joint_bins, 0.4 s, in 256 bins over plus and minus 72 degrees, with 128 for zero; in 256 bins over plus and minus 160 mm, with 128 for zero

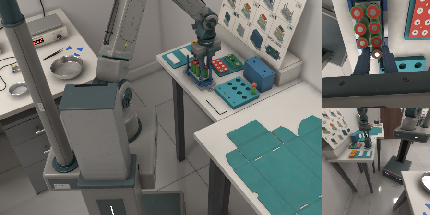R joints 19 38 -29 110 27 40 -95, 417 -319 882, -1 0 -100, 51 -86 -1, 21. Torso joints 524. Base. Camera -835 -232 1899, 71 6 -70, 2 -100 -6

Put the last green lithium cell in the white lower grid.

127 126 127 128 126 131 130 49 128 128 128 128
